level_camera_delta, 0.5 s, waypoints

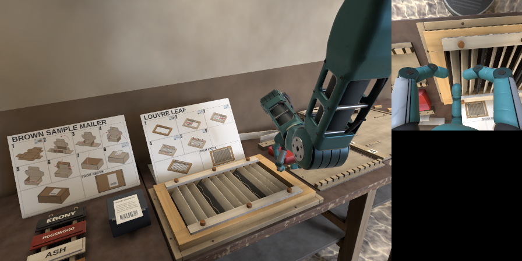R 273 459 713, -9 100 4, -98 -9 19, 29, tips 0 -26 137, 18 11 136, -18 11 136. Base. Camera 1369, -3 38 92, 100 8 0

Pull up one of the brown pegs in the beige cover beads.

R506520448497462489501t500503500i501501501m499501501
